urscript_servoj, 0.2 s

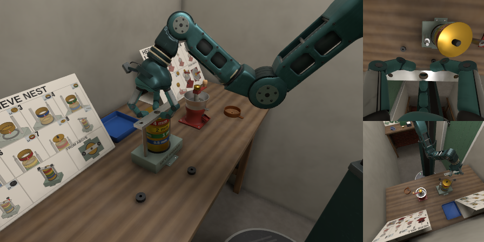R joints -62 28 99 26 -94 148, 264 442 229, 0 1 -100, 23 -97 -1, 35, tips 0 -26 136, 20 12 135, -24 14 136. Torso joints 762. Base. Camera -283 537 577, 79 -26 -55, -28 -96 3
servoj([-1.0738, 0.4839, 1.7290, 0.4498, -1.6328, 2.5780])
rq_move(195)
set_thumb([0.000, -0.026, 0.136])
set_index([0.020, 0.012, 0.135])
set_middle([-0.024, 0.014, 0.136])
set_torso([0.762])
set_base([0.000, 0.000, 0.0000])

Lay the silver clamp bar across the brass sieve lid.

servoj([-0.9623, 0.4394, 1.8062, 0.5003, -1.7044, 2.5290])
rq_move(220)
set_thumb([0.000, -0.024, 0.134])
set_index([0.012, 0.007, 0.130])
set_middle([-0.012, 0.007, 0.129])
set_base([0.000, 0.000, -0.0005])
